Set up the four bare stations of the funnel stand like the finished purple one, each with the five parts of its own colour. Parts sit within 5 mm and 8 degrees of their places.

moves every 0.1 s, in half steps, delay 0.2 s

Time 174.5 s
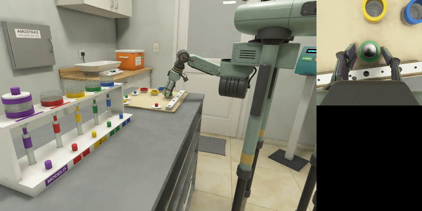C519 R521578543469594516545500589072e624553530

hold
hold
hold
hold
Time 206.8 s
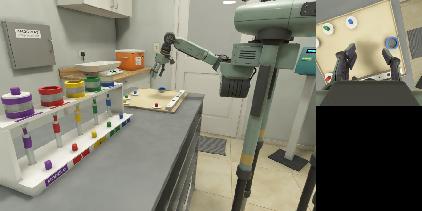C519 R502554558471594521559501580072e602533536

R531554573500508498500e514532499
R519548550502506500500
R510536525502504500500
R503518506
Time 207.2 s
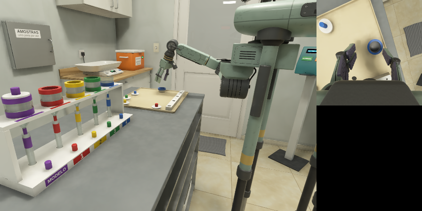C519 R510564576474594522565500576072e605540536

hold
R498500500
hold
R498504500
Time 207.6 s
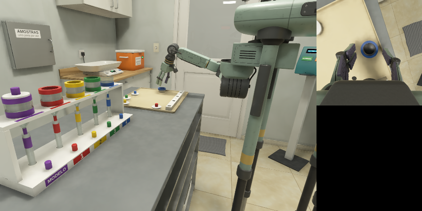C519 R511569580475594523566500575072e607542536

R500520500
R500538502498502500500
R500544502
R500540502
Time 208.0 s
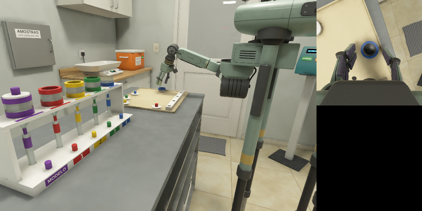C519 R511571580475594523566500575072e607543536

R500524500
hold
hold
R500500500500500500479
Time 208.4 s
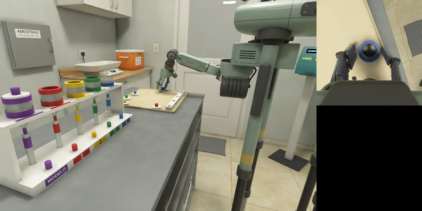C519 R511579580475594522567500574072e607547536

R500500500
hold
hold
hold
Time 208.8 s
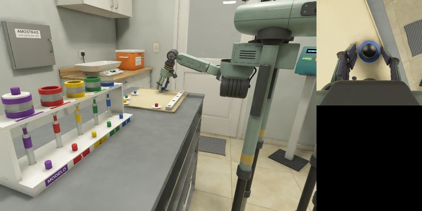C519 R511579580475594522567500574066e607547536

hold
hold
R500500500500500500493
R500496500500498500504
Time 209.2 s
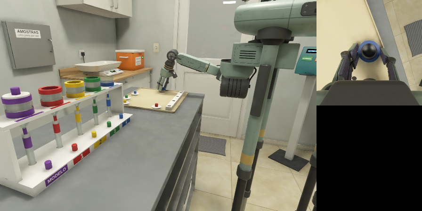C519 R511578580475594522567500574057e607547536

R497474494
R493450485500494500500
R484432462500490500500
R473428443500486500500
R467432427500484500500
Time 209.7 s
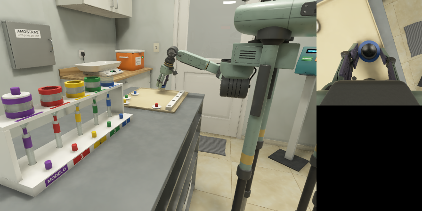C519 R510572578474594522565500576057e607544536

R463436420500484500500e474474504
R462442416500484500500e470474503
R458442414500482500500
R460446414498482500500
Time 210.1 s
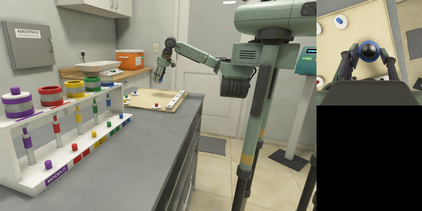C519 R503557562472594519556500583057e603537537

R460446412498480500500
R460450412498480500500
R460452412500480500500
R458452410500480500500
